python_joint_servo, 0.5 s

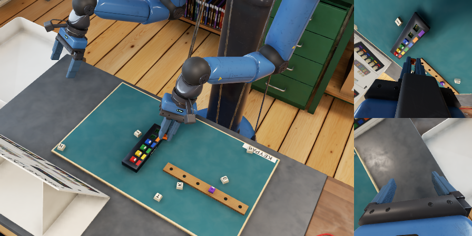R joints 30 -7 120 3 -85 170, 434 -406 96, 43 -18 -89, -34 -94 3, 94. L joints -24 4 110 0 -91 -125, 492 31 98, 35 -15 -92, -45 84 -31, 14. Torso joints 725. Base. Camera 1120 386 1015, -58 -30 -76, -52 85 6
right.servo_j([0.526, -0.124, 2.092, 0.058, -1.489, 2.968])
right.gripper.move(0.094)
left.servo_j([-0.425, 0.065, 1.922, -0.006, -1.593, -2.189])
left.gripper.move(0.014)
torso.move(0.725)
base.move(0.000, 0.000, 0.000)

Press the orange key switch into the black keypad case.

right.servo_j([0.525, -0.126, 2.096, 0.058, -1.489, 2.968])
left.servo_j([-0.539, 0.302, 1.619, -0.002, -1.899, -2.594])
left.gripper.move(0.000)
